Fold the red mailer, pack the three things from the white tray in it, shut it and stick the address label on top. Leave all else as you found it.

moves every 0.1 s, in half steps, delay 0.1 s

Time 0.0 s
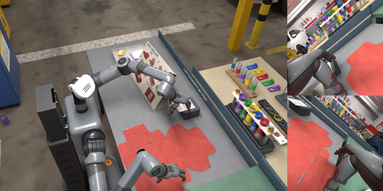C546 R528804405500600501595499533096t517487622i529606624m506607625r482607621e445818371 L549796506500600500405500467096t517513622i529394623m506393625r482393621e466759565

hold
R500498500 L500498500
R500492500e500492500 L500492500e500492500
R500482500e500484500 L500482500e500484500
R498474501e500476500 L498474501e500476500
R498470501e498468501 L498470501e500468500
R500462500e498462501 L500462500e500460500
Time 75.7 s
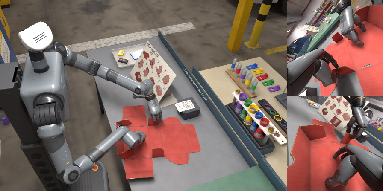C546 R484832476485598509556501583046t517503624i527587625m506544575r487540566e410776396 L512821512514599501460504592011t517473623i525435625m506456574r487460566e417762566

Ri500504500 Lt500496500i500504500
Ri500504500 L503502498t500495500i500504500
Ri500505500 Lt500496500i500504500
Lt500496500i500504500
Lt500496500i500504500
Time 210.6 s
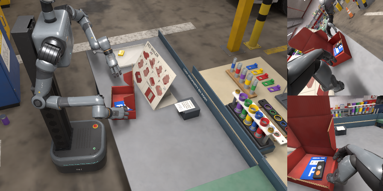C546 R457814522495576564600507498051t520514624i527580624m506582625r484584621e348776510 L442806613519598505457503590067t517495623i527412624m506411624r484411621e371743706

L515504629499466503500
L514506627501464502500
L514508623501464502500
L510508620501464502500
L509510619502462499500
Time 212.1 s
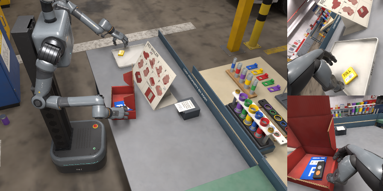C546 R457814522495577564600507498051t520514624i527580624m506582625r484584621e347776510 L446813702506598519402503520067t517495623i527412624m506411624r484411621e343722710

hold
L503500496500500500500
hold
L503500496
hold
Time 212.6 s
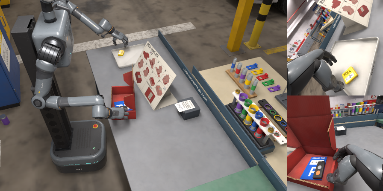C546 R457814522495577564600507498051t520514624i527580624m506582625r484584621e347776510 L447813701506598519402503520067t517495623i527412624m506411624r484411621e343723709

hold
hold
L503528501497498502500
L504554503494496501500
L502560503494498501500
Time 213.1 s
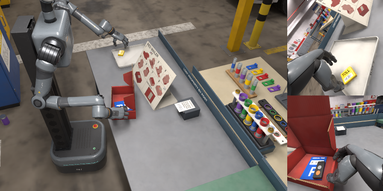C546 R457814522495576564600507498051t520514624i527580624m506582625r484584621e347776510 L447819701506598517402502518067t517495623i527412624m506411624r484411621e344728709

L500552504497498502500
L500544500
L501538497
L502534499500500500500
L500530500
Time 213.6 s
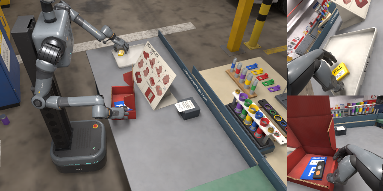C546 R457814522495577564600507498051t520514624i527580624m506582625r484584621e347776510 L447831702505599515402502517067t517495623i527412624m506411624r484411621e346737706

L502518499
hold
hold
L500502500t500495500i500504500m500503500r500502500
Lt500493500i499506500m500505500r500504500
Lr500504500
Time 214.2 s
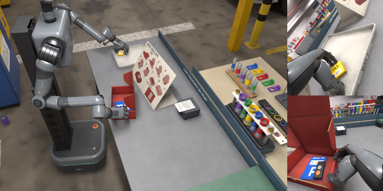C546 R457814522495576564600507498051t520514624i527580624m506582625r484584621e347776510 L447833702505599515402502517062t517492623i527414624m506414624r484413621e346739705

Lt500494500i499506500m500505500r500504500
Lt500495500i499505500m500505500r500505500
Lt500495500i499505500m500505500r500505500
Lt500496500i500505500m500505500r500505500
Lt500496500i500505500m500505500r500505500
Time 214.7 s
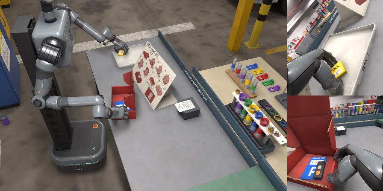C546 R457814522495576564600507498051t520514624i527580624m506582625r484584621e347776510 L447833702505599515402502517048t516485623i527420625m506421624r484420621e346739705

Li500505500m500505500r500505500
Lt500496500i500505500m500505500r500505500
Li500505500m500505500r500506500
Lt500501500i500505500m500499500r501506500
Li500505500r500503500
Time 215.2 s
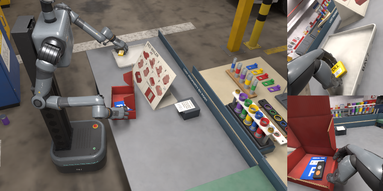C546 R457814522495576564600507498051t520514624i527580624m506582625r484584621e347776510 L447833702505599515402502517042t517484623i526425625m506426625r485427622e346739705

Li500505500r500500499
Li500505500
Lt500495500i500501500m500501500r500502499
Lt501489499i500504499m500503499r500501500
L498504501t501483498i499507498m500505499
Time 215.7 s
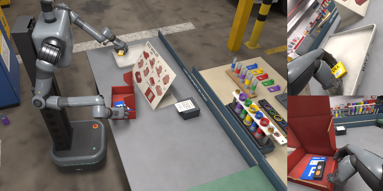C546 R457814522495576564600507498051t520514624i527580624m506582625r484584621e347776510 L447833702505599515402503517042t517484623i526427625m506425624r485428621e346739705

Lt501484498i499509498r500502500
L500504500t501484497i499511498m500505499
Lr500503499
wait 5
L500502500
L500490500
L500476500
L502460499
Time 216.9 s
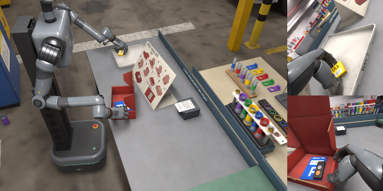C546 R457814522495577564600507498051t520514624i527580624m506582625r484584621e347776510 L447831702505599515402502517039t517483623i526427625m506427624r485428621e345737706

L502450499t501489499i499507499m500502500r500501500
L502442499
L502440499
L502460499r500502500
hold
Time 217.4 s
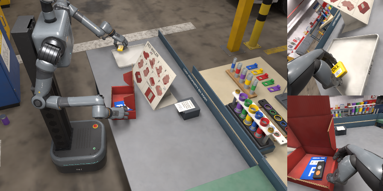C546 R457814522495577564600507498051t520514624i527580624m506582625r484584621e347776510 L447817702505599515402502517040t517483624i526427625m506426625r485428621e345725709

hold
hold
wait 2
L500500500
hold
hold
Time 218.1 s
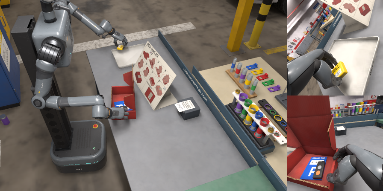C546 R457814522495577564600507498051t520514624i527580624m506582625r484584621e347776510 L447817702505599515402502517039t516482624i526427625m506426625r485429621e345725709

L500500500
hold
L500496496
L493470476500504500500
L488448454500510500500
L489456428500522500500
L498480407500532500500t501488498i499509498m500504499r500501500
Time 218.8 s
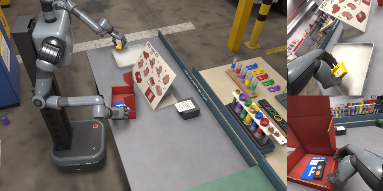C546 R457814522495577564600507498051t520514624i527580624m506582625r484584621e347776510 L444809693506599515403502525039t516482624i526427625m506426625r485429621e343717710

L505492399500536500500t501487498
L507492398500536500500i499510498
L504492397499536498500t502485497m500504499r500502500
L502492398499538498500
L501494396499538498500i499510498
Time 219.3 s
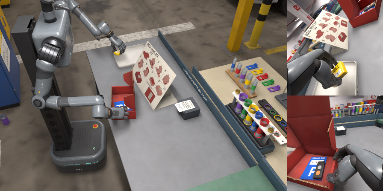C546 R457814522495577564600507498051t520514624i527580624m506582625r484584621e347776510 L445807665512599512418503557038t516481623i526427625m506427624r485431621e352718712

L500494394502536499500r500501500
L498496391502534499500
L497496389499534498500
L493498385499534498500
L490498384500532500500
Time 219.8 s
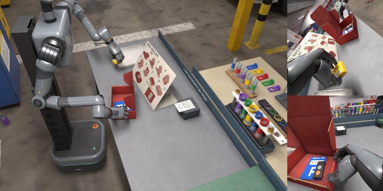C546 R457814522495577564600507498051t520514624i527580624m506582625r484584621e347776510 L444806635517598508440504580037t516481623i526426625m506428624r486432621e362731710

L489500382502532499500t503486498i499511498r500501500
L490500380501532497500
L491500379499530498500
L494502379499526498500
L500506381500522500500
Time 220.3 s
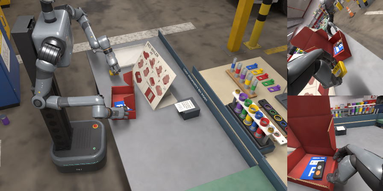C546 R457814522495577564600507498051t520514624i527580624m506582625r484584621e347776510 L441806603521598504465504594037t517481623i526426625m506428624r486433621e378751699

L506506380500518500500
L512506383500514500500
L521508387498512501500
L535510395
L543514409499504498500
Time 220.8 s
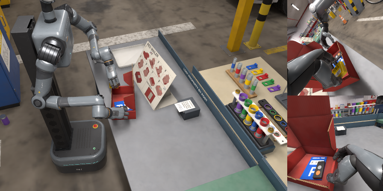C546 R457814522495577564600507498051t520514624i527580624m506582625r484584621e347776510 L446808572521598502477503597037t517481623i526426625m506428624r486433621e397765677

L541524426
L534536446
L523552471498498501500
L513564490
L507564501
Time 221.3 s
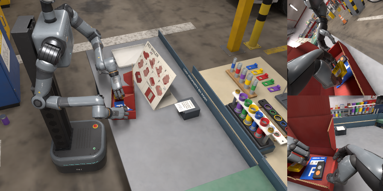C546 R457814522495576564600507498051t520514624i527580624m506582625r484584621e347776510 L453820559521598502478503598037t517481623i526426625m506428624r486433621e403769663

L504556503
L501550502
L500540500
L501526502
Lt501484497m500500502r500501500
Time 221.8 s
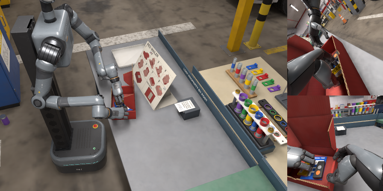C546 R457814522496577564600507498050t520515624i527581624m506582625r484584621e347776510 L453828559523597500478505597038t517483624i526428625m506429622r486433621e400771661

hold
hold
Lt500492499i500505499m500500501
Lt501500500i500501500m500501500r500499500
Lt500501500i500499500m500499500r500498500
Lt500501500i500498500m500498501r500497500
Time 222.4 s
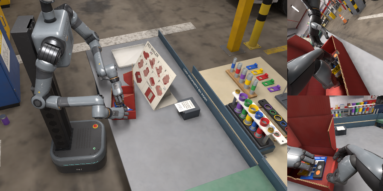C546 R457814522495577564600507498050t520515624i527581624m506582625r484584621e347776510 L453829559523597500478505597040t518485624i526428625m506430621r486434621e400771661

Lt500501500i500497500m500496502r500497500
Lt500502500i500497500m500497501r500496501
Lt500503500i500496500m500496500r499494501
Lr499493501
Lr499493502
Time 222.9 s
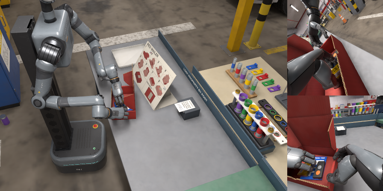C546 R457814522495577564600507498050t520514624i527580624m506582625r484584621e347776510 L453830559523597500478505597048t517488624i526423625m506424622r485430619e400771661

L502512503m500501500r499494502
hold
Lr500501500
Lr500503499
hold
L501484502
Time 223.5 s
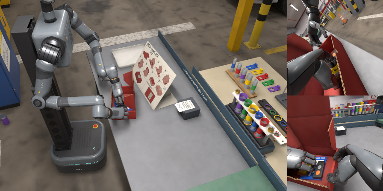C546 R457814522495577564600507498051t520514624i527580624m506582625r484584621e347776510 L453830559521598500478504597049t517489624i526422625m506424622r485426621e400771661

L499446503r500501500
L497412499t500497500i500501500m500497502r500495501
L492404502t500491500i500504500m500499502
L482410505498498501500t500497500i500501500m500499502
L476424511498492501500t500495500i500502500
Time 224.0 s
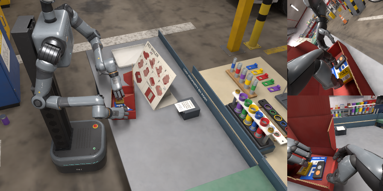C546 R457814522495576564600507498051t520514624i527580624m506582625r484584621e347776510 L452812560521598501478504597044t517484624i526424625m506423624r485423621e403768665

L478438510494484501500t500501500i500498500
L490452503488476500500
L499462498487470501500
L501464497487466501500
L501466497486466499500
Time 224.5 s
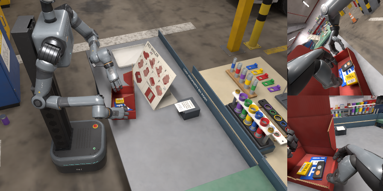C546 R457814522495576564600507498051t520514624i527580624m506582625r484584621e347776510 L448797561521598496458513590045t517484624i526423625m506423625r485422621e395772665

L501466497484468500500
L501464497484468500500
L501464497486468499500
L503464496486468499500e474516474
L505464497486468499500
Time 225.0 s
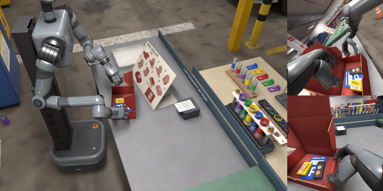C546 R457814522495577564600507498051t520514624i527580624m506582625r484584621e347776510 L448787561524596489433525570045t517484624i526423625m506423625r485422621e385778659

L509464495486468496500
L512462493487468493500
L516462491488470491500e496506468
L520462491489470488500e517500477
L526460490489470485500e525498475
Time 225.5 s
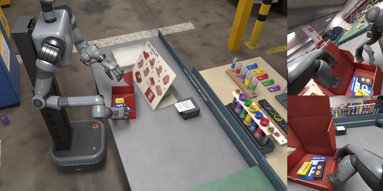C546 R457814522495576564600507498051t520514624i527580624m506582625r484584621e347776510 L451776559533593485418536543045t517484624i526423625m506423625r485422621e383780650

L532460487488470484500e519498464
L533458486489472481500
L533458486489472481500
L535458485489470481500
L538460486491470480500
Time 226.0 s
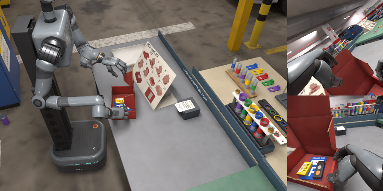C546 R457814522495577564600507498051t520514624i527580624m506582625r484584621e347776510 L460765556551585487417553515045t517484624i526423625m506423625r485422621e388779639

L551464489493472479500e535486460
L570474495497474479500e564472480
L564484500500478484500e560472489
L535494501
L509500500499498498500
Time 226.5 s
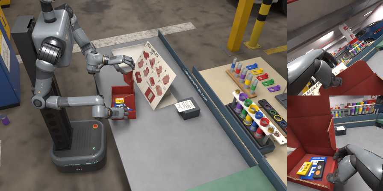C546 R457814522495576564600507498051t520513624i527579624m506582625r484584621e347776510 L475757555567574498426567494045t517484624i526423625m506423625r485422621e399774632

L498500501
hold
L502502499
hold
L501504497t500497500i500503500m500503500r500503500
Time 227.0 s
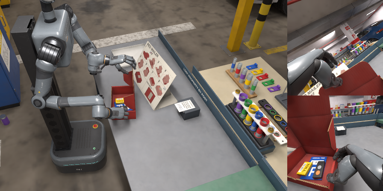C546 R457814522495576564600507498051t520514624i527580624m506582625r484584621e347776510 L475757555567574498426567494045t517484624i526423625m506423625r485422621e399774633

L503526496500500496500t500495500i500505500m500505500r500506500
L505550497501500493500t500495500i500505500m500505500
L506564499502500492500t500495500i500505500m500505500r501506500
L503560498502500492500t500495500i500505500m500505500r500505500
L503538498i500505500m500504500
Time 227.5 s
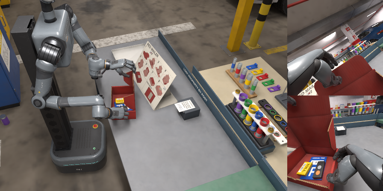C546 R457814522495577564600507498051t520514624i527580624m506582625r484584621e347776510 L475767554571570498430571494033t517478624i526429625m506429625r485429621e397776636

L503514498499500498500t500497499i500502499m500501499r500505500
Lt500491498i500505499m500502499
Lt501485496i499508498m500503499
Lt502478493i499512497m500506498
Lt502479492i499512496m500506498
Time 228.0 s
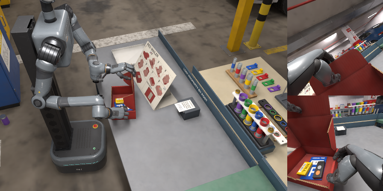C546 R457814522495576564600507498051t520514624i527580624m506582625r484584621e347776510 L476770554572569498431572494014t518466621i525436623m506434624r486435621e397776637

Lt502481493i499513496m500508498r500501500
Lt502485494m500506499r500505500
Lt502485494i499511497m500505499
Lt502484493i499512496m500505499r501506500
Lt502483493i499512496
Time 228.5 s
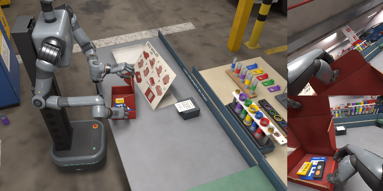C546 R457814522495576564600507498051t520514624i527580624m506582625r484584621e347776510 L476770554572570498430572494001t518459620i525442622m506442622r486439621e396776636

Lt502482492i499512496m500505499r500503500
Li499513496r500503499
Lt502481492m500505499
L503502501m500505498r500505498
L501502502501500497500
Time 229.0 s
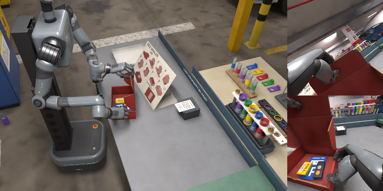C546 R457814522495576564600507498051t520514624i527580624m506582625r484584621e347776510 L476770554572570498430572494000t517459620i524443623m506443623r487443621e396776636

L496506500502500483500t503479491i499514495m500506498
L488510500503500469500
L486512499504500463500e514494522
L486514499504500463500e517492518
L486518499503500461500
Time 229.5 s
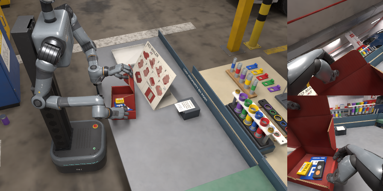C546 R457814522495577564600507498051t520514624i527580624m506582625r484584621e347776510 L473771554585553499447585495000t517459621i524443623m506444623r487443621e398775640

L486520499503500461500
L488522500503500461500m500506497
L488526500504500463500
L488536500504500466500
L487546498502500471500t502484493i499511496r500503499
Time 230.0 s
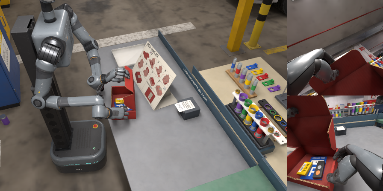C546 R457814522495577564600507498051t520514624i527580624m506582625r484584621e348776510 L468774554598522500478598498000t518458621i524443623m506443623r487443621e401774640

L492548498t501496498i500504499m500503499r500502500
L495542498t500502500i500499500m500501500r500500499
L492534498500500509500t500502500m500499500r500499500
L489524497500500516500t500502500i500498500m500499500r500498500
L487518498497500520500t500502500i500498499m500499499r500498500
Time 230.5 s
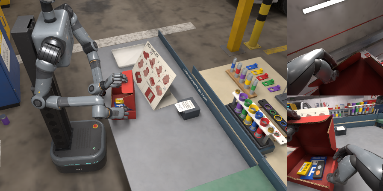C546 R457814522495577564600507498051t520514624i527580624m506582625r484584621e347776510 L465783553599515500485599499003t517460621i525441624m506440624r486441622e399775637

L490518499497500520500t500503500m500499499
L492518498500500521500t500511501i501492500m500493499r499494499
L495518498498500522500t500514502i501488501m500491500r499488499
L495516498498500522500t500513502i501487501m500492500r499488498
L497512499498500522500i501490500m500496499
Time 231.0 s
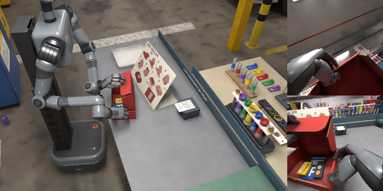C546 R457814522495577564600507498051t520514624i527580624m506582625r484584621e347776510 L461787553595532500468595497027t517471622i526429624m506427625r485429621e394777639

L499512498498500522500m500500499r500498499
L499514498498500522500i500498500m500504499r500503500
L500512500499500514500t500501500i500501500m500507499r500505501
Li500505500m500510499r501505501
Li499507500m500511499r500505500
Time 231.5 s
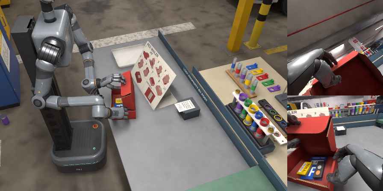C546 R457814522495577564600507498051t520514624i527580624m506582625r484584621e347776510 L460788553589545499455589496038t517477623i526422624m506421625r485425621e391778640

Lm500511499r500505500
Lm500511499r500504500
Lm500511498
Lm500511498r500499500
hold
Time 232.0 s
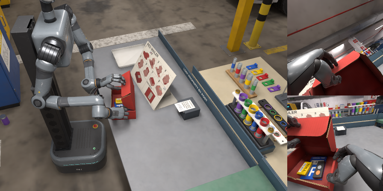C546 R457814522495577564600507498051t520514624i527580624m506582625r484584621e347776510 L460788553589545499455589496033t517477623i526429624m506427625r485431621e391778640

Lm500509498e525490504
Lm500508498r500499500e556476505
Le570466502
Lm500505498e571462497
L504504500m500503499e571456492
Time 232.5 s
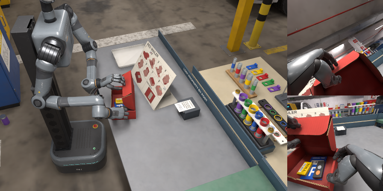C546 R457814522495577564600507498051t520514624i527580624m506582625r484584621e347776510 L460789553589546499454589496030t517477623i526429624m506433624r485429621e404772640

Le567454488
Lm500501500e561452482
Lm500501500e556448478
Lm500500501e553446475
L503502498499500503500t500503500i500497500m500497500r500497500e546448472
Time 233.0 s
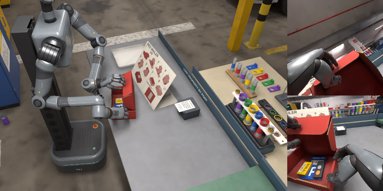C546 R457814522495577564600507498051t520514624i527580624m506582625r484584621e347776510 L460789553589546499454589496030t517477623i526429624m506432624r485429621e421758635

L501490497499500510500t500509500i501492500m500491500r499492500e533460489
L499478498499500519500t500512500i501489500m500487499r499489500e520476507
L497472499499500523500m500487499
R498506497 L496470500498500524500m500491499
R498484476 L497468499498500524500m500495500
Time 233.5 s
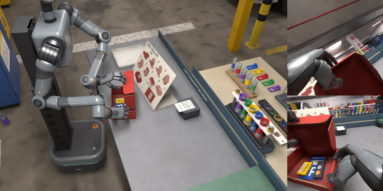C546 R457814522495576564600507498051t520514624i527580624m506582625r484584621e347776510 L459785553582557499443582496055t517488623i527418624m506416624r484418621e426752636

R499460450 L499466498499500526500m500501501
R504452434499500498500t499498500i500501500m500501500 L499460498499498526500i500500501m500504501
R509464431497496495500i500501500 L499458498498498529500e509488511
R515478450496486489500 L504454500497500531500
R521488477494478485500 L507450501497500531500
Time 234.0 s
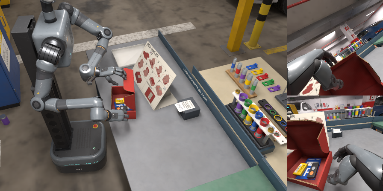C546 R458806508496578563600505501055t517511624i527582624m506583625r484584621e351774501 L458775553564577498423564494056t517490623i527417625m506417624r484417621e428749641

R523496496492474482500 L510450501497500531500
R523498503491472480500 L514450504496500534500
R524498505492470477500 L525458504497500536500
R524498505492470477500 L541468504497500536500e507488501
R523500503490472478500 L562482504498500533500e514478504
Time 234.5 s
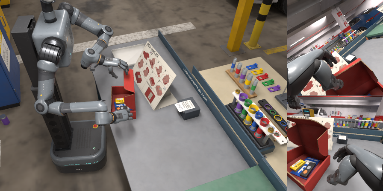C546 R465804507496583556596487527055t517511624i527582624m506583625r484584621e359774496 L462763553536593495407536493056t517490623i527417625m506417624r484417621e429748642

R523500503490472478500 L572490505497500531500e520464507
R524500505491472480500 L550496504497500520500e517470506
R524498505493472479500 L518496504
R521496504492472477500 L501498502500500500500
R519496505490472478500
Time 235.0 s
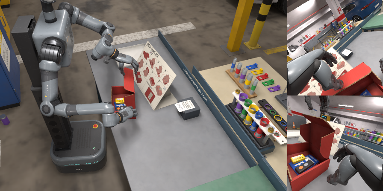C546 R471804507500588548581472552055t517511624i527582624m506583625r484584621e368773493 L473761554518598494402517492056t517490623i527417625m506417624r484417621e432742643

R521498504491472480500
R524500505493472479500
R524500505493472479500
R523498503490470478500
R521498504490470478500
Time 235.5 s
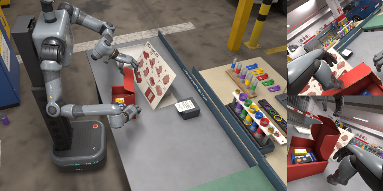C546 R477804508506591541557463574055t517511624i527582624m506583625r484584621e378771490 L473761554518598494402518492056t517490623i527417625m506417624r484417621e432743643

R521498504490472478500
R523498503493472479500
R523498503493472479500
R523500503490472478500
R521498504490472478500
